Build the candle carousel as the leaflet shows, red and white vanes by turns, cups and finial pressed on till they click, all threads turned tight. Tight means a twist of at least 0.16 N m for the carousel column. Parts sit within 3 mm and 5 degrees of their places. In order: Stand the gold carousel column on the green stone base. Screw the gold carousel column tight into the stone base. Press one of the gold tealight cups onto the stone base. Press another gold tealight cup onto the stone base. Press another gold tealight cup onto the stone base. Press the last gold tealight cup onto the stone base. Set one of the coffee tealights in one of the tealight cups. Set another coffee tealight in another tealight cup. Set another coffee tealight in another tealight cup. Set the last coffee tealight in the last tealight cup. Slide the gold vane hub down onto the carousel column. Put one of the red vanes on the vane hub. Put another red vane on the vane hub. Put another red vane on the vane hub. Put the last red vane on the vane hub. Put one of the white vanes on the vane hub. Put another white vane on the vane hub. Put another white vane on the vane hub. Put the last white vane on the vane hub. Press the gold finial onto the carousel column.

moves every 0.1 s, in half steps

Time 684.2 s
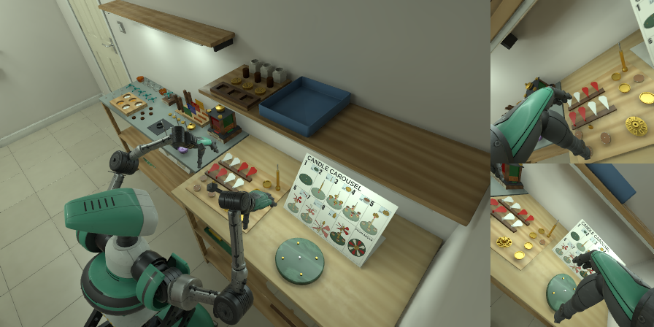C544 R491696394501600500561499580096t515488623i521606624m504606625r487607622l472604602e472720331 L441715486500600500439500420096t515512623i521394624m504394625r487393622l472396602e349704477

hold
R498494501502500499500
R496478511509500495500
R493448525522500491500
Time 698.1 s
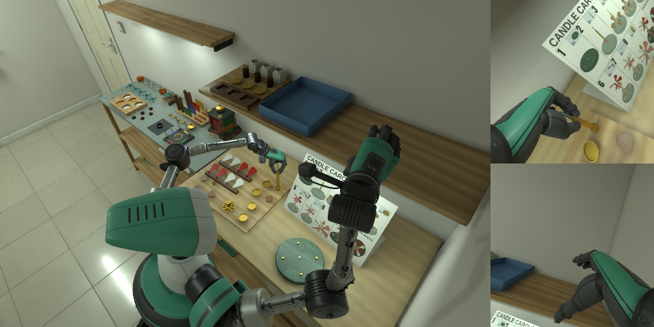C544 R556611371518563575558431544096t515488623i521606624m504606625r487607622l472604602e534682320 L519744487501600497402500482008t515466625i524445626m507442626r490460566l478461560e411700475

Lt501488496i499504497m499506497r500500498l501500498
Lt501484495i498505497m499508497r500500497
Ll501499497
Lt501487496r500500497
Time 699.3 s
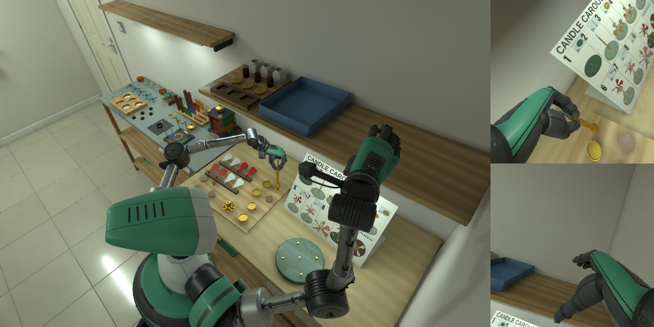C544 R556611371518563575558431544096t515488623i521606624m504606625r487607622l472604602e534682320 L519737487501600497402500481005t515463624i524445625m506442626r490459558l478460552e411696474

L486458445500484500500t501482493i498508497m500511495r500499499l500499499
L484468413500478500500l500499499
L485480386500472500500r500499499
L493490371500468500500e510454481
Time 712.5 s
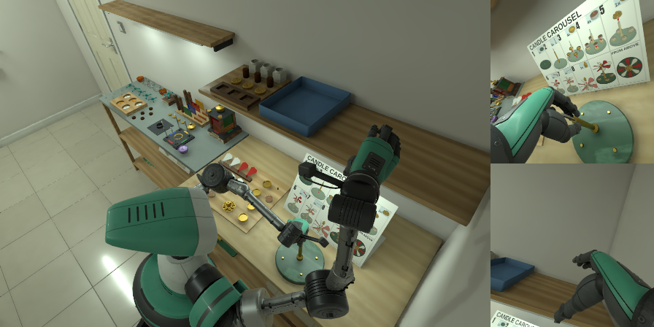C544 R556611371518563575558431544096t515488623i521606624m504606625r487607622l472604602e534682320 L532741391503600499460500408009t515469625i524446626m507445625r490460566l478461560e460686428

L500500500500562500500t500491498i499503499m499507498r500500498l501499498
L498500501500582500500t501487496i498505497m499509497r500500497
L498500501499596498500l501500497
L499500498499604498500t499487496r500500497l501500497e455524582
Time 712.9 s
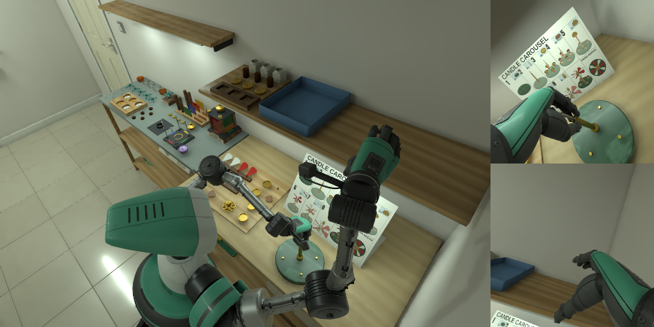C544 R556611371518563575558431544096t515488623i521606624m504606625r487607622l472604602e534682320 L532741391501600497417500444005t518467624i523446625m506448625r490460564l479461558e454689443

L499500498500606500500t497487496i499507497r500500497
L497500500500606500500t497485495i498508497m500507497r500500497l500500498
L498500501498606501500t496485495i498509497m500508496r500500497l500500498
L498500501498604501500l500500498e490556528
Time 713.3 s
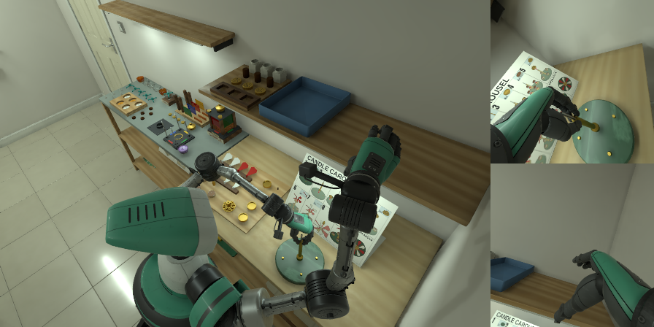C544 R557611371518563575558431544096t515488623i521606624m504606625r487607622l472604602e534682320 L532741390499600497402499519005t518466624i523445625m506447626r490460560l479461555e447698455

L498502501498602501500r500499497l500499498
L498502501498602501500e522552489
L498502501498604501500t495486495r500499498l500499498e536542468
L498504501498606501500
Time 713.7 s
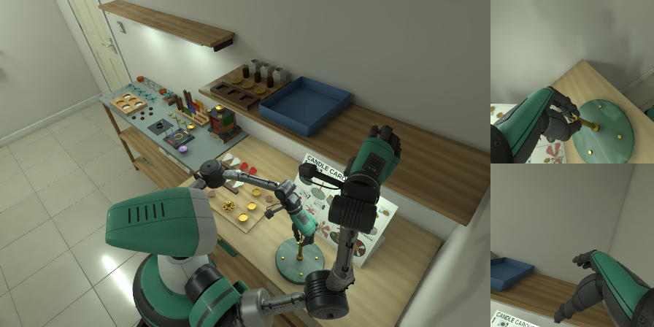C544 R557611371518563575558431544096t515488623i521606624m504606625r487607622l472604602e534682320 L532741390497600499442499581005t518466624i524445626m506447626r490459558l478460552e451709454

L497504500500608503500e553506427
L497504500500596503500t494486495r500499499l500499499e552476420
L496504501500580503500e543464419
L497502503500550503500
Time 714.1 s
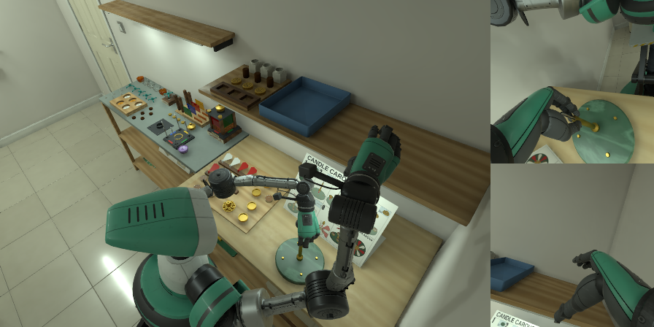C544 R557611371518564575558431544096t515488623i521606624m504606625r487607622l472604602e534682320 L532741390497600500507500600005t518466624i524445626m506447625r490458556l478459551e461706438

L497502503500522503500t494486495r499499499
hold
hold
L498500501500500500500i499507497r500499500
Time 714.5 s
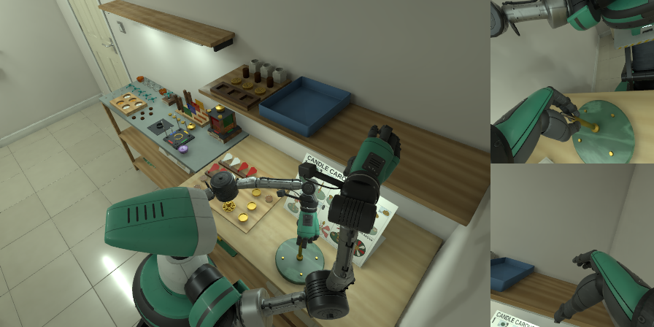C544 R556611371518563575558431544096t515488623i521606624m504606625r487607622l472604602e534682320 L532741390497600499517501599005t516466624i523446625m506446626r490458556l478458551e462706434

hold
hold
hold
hold
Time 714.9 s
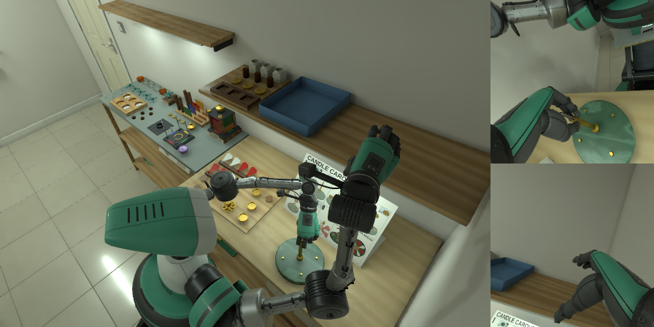C544 R556611371518563575558431544096t515488623i521606624m504606625r487607622l472604602e534682320 L532741390497600499517501599005t515466624i524447625m506446626r490457556l478458551e462706435

L500500500500500500500
hold
Li498505498m499510495
hold
L500500500501496502500t498491497i499503499m500506497
L501502502503484503500t500499500i500501500m500501500e491486514
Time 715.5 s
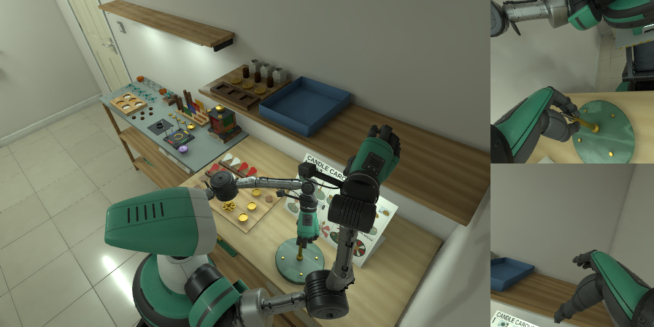C544 R556611371518563575558431544096t515488623i521606624m504606625r487607622l472604602e534682320 L532741390497600499514501599006t515467624i524446625m506446626r490457556l478458551e462706435

L500502503503468503500t500501500i501500500m500499500
L498502504501448502500t500501500i500499500m500498500
L501502504500428500500t500502500i500498500m500498500
L501500504502408499500t500503500i500497500m500498500
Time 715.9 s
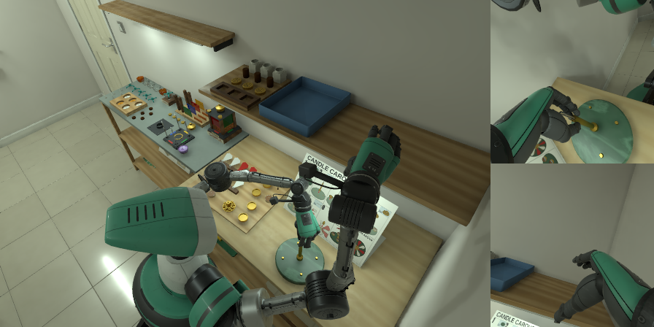C544 R557611371518563575558431544096t515488623i521606624m504606625r487607622l472604602e534682320 L532741390496600500472499596011t515469624i525444626m506443626r490457556l478458551e456703446

L500498503502398499500t500502500i500497500m500498500e437446561
L497496500499398498500t500499500i499499499m500499499
L499496498497402497500
L499498498499404498500e464400481
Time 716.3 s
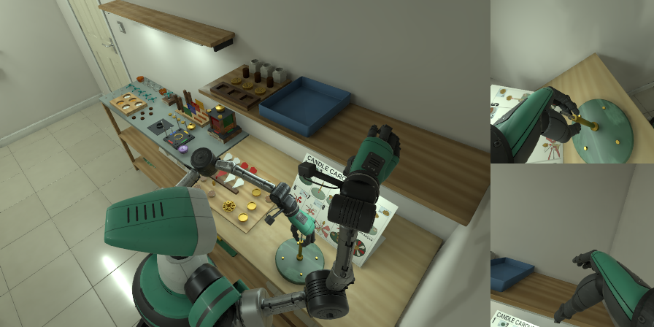C544 R556611371518563575558431544096t515488623i521606624m504606625r487607622l472604602e534682320 L532741391498600498415499552012t515469624i524442625m506442625r490457556l478458551e445690454

L499498498499406498500
L499498498499404498500t500499500e485396425
L499498498498402501500
L499498498498398501500
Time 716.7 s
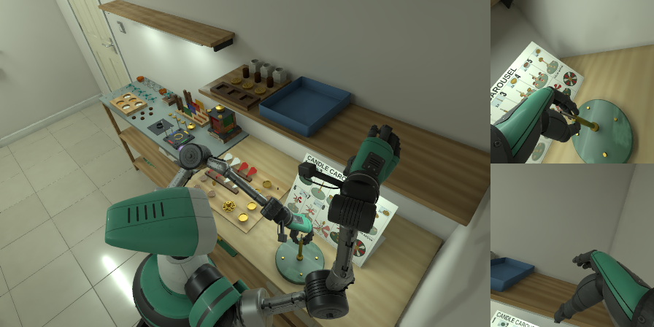C544 R556611371518563575558431544096t515488623i521606624m504606625r487607622l472604602e534682320 L532741391500600496401499484011t515468624i524441625m506442625r490457556l478458551e441669440

L500498497500394500500e536490431
L502498499502392499500e558536457
L502500499500392500500i500499500m500499500r500501501l500500501e573568465
L499500498498402501500i500498500m500498500r500501502e569576466
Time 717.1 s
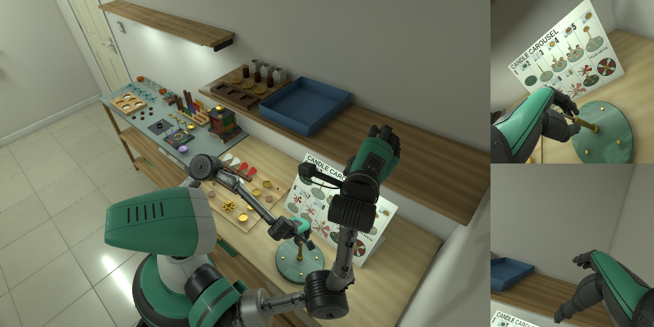C544 R556611371518564575558431544096t515488623i521606624m504606625r487607622l472604602e534682320 L532741391503600498441500419013t514469624i524441625m506441625r490458557l478458551e451673429

L499502498498418501500e559574467
L497502500500444503500l500501501e537552475
Lt501499499
L497500500t501498499
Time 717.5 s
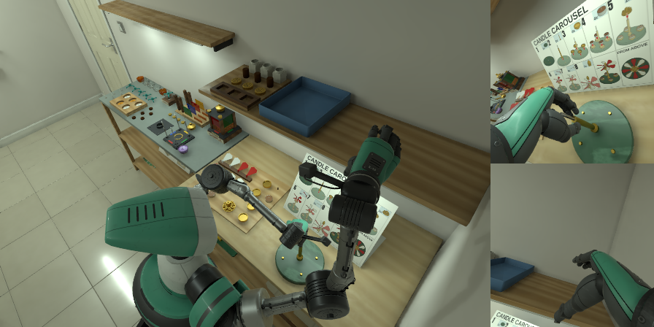C544 R557611371518563575558431544096t515488623i521606624m504606625r487607622l472604602e534682320 L532741391503600499470500405014t515469624i524440625m506440625r490458558l478459552e459683424

L499500498500500500500l501500500
hold
L500500500t501500500i500499500m500501500r500501502l501501502
Lt500501501i500503501m500505500r500502508l501502507
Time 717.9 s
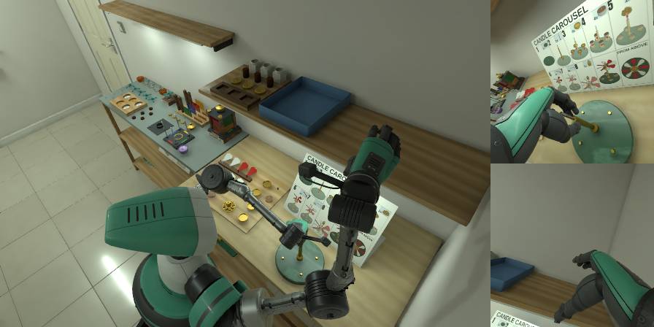C544 R557611371518563575558431544096t515488623i521606624m504606625r487607622l472604602e534682320 L532741391503600499470500405013t515468624i524439625m506440625r490459559l478460554e460683424

L500498500500502500500e502512509
L500500500500506500500t500501500i500504500m500505500e503516513
L498500501500506500500i500506500e505516512
L498500501500510500500i500506500m500500499
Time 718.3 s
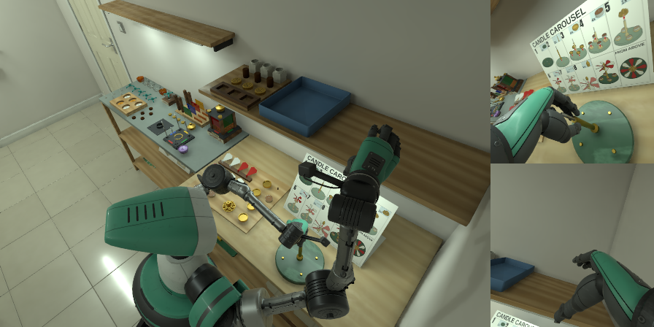C544 R556611371518564575558431544096t515488623i521606624m504606625r487607622l472604602e534682320 L532741391503600499467500406010t515470624i524445626m506445626r490460566l479461559e460686426

L499500498500518500500i500506500
L499500498500536500500t500495499i499502499m500503499
L499500498500558500500t500490498i498503498m500506499r500500497l500499498e485518556
L500500500498578501500l501500497
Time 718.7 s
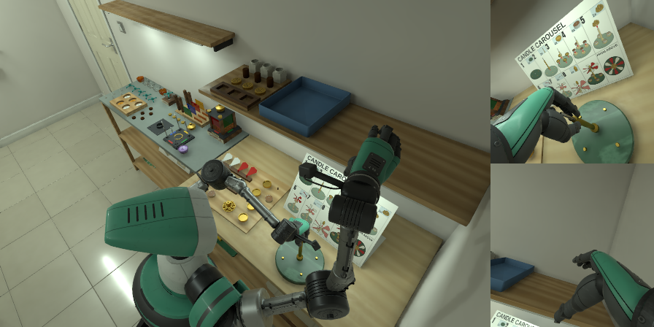C544 R557611371518563575558431544096t515488623i521606624m504606625r487607622l472604602e534682320 L532741391502600498438500422006t516467624i524446626m507446625r490460564l479461558e458687433

L500500500498594501500t500491498i498505498m499505498r500500497l501500497
L499500498500604500500t499490497i499506497m499506497r500500497l501499498e455522582
L499500498500606500500t499489497i499507497r500500497l501500498
L497500500500606500500t499488496i498508497m500506497l500500498
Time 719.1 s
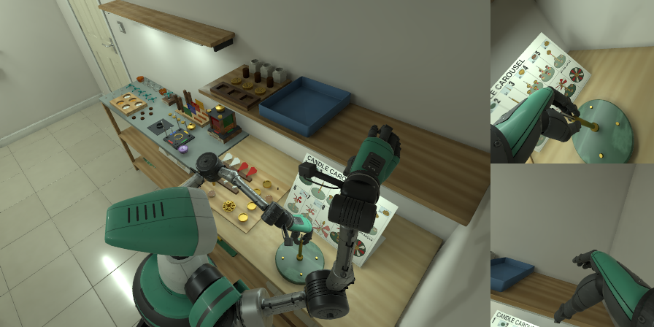C544 R557611371518563575558431544096t515488623i521606624m504606625r487607622l472604602e534682320 L532741390499600497401499486005t517466624i524446625m506447625r490460561l479460555e450693450

L497500500499606498500t498487495i498508496m500507496r500500497l500500498e471546549
L498500501497604500500t498486495i498509496m500508496l500500498
L500500500498602501500r500499497l500499498
L499502498498602501500t497487496l500499498
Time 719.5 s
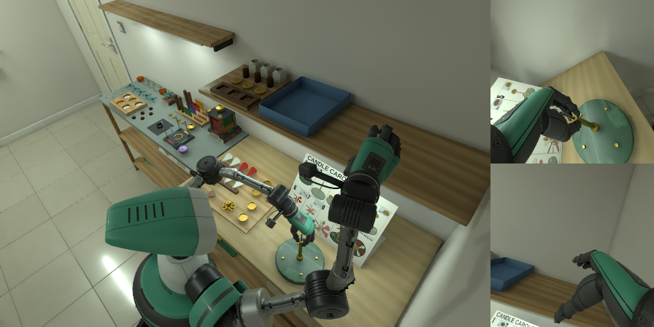C544 R557611371518563575558431544096t515488623i521606624m504606625r487607622l472604602e534682320 L532741390498600498419499558005t517466624i525445625m506446625r490460558l479460553e447704457

L499502498498604501500e533542471
L499502498498606501500
L497502500500608503500r500499499l500499499e557510429
L496502498498600501500e553482421
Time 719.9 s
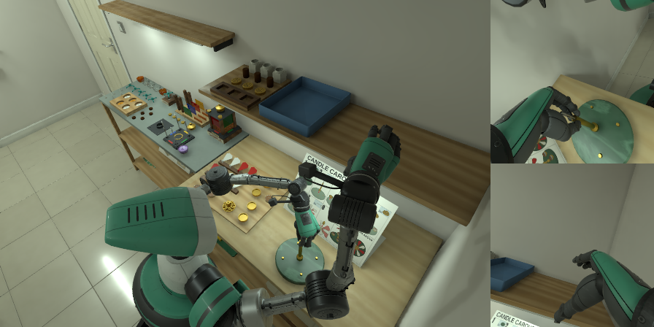C544 R557611371518563575558431544096t515488623i521606624m504606625r487607622l472604602e534682320 L532741390496600499483500598005t517466624i525446625m506446625r490459557l478459551e456710447

L496502498500584500500e545462421
L497502500500556500500t496486495i497508497r499498499
L497500500501526502500e514486464
hold
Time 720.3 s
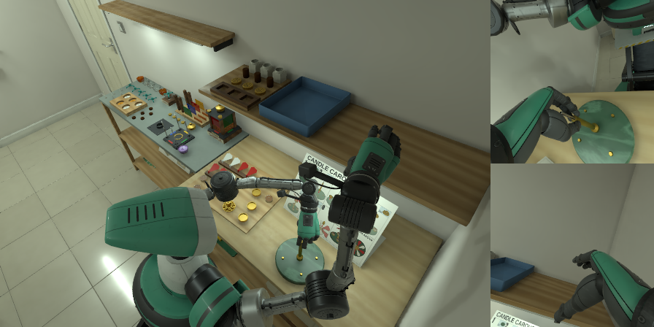C544 R557611371518563575558431544096t515488623i521606624m504606625r487607622l472604602e534682320 L532741390496600500516501599005t516466624i524445625m506447625r490457556l478458551e462705435

hold
hold
L498502501503488500500t498493498i499504499m500504498
L498502501503474500500t501500500i501500500m500501500
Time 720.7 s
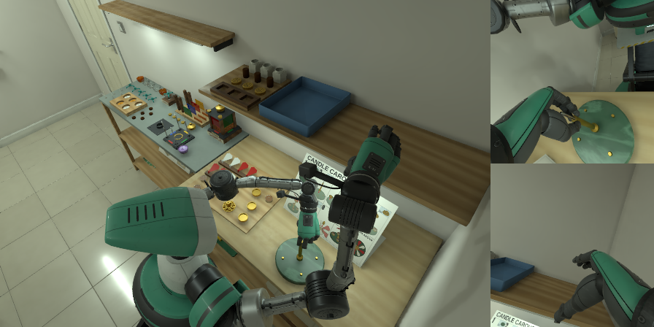C544 R557611371518563575558431544096t515488623i521606624m504606625r487607622l472604602e534682320 L532741390497600500511500599006t516467624i524445625m506446625r490457556l478458551e462705435

L497500503501454502500t500501500i500499500m500499500
L498500504500434500500t500501500i500498500m500498500e456486571
L500500503500412500500t500502500i499497500m500498500
L498500501500398500500m500498500
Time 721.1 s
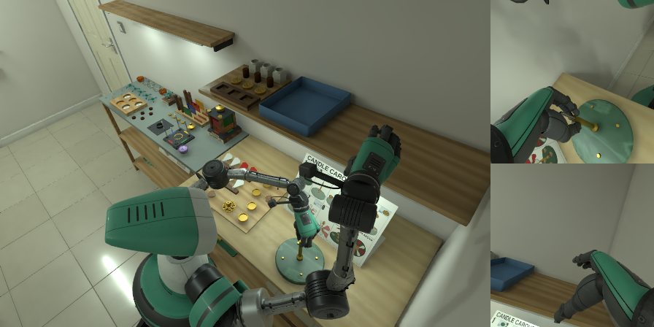C544 R557611371518563575558431544096t515488623i521606624m504606625r487607622l472604602e534682320 L532741390496600499460499591011t516469624i524442626m506443626r490457556l478458551e454702448

L498498501500396500500t500501500i500498500e440430544
L497498500499400498500t500498500m500499499
L499496498500402497500m500500499
L499498498499404498500e471392459
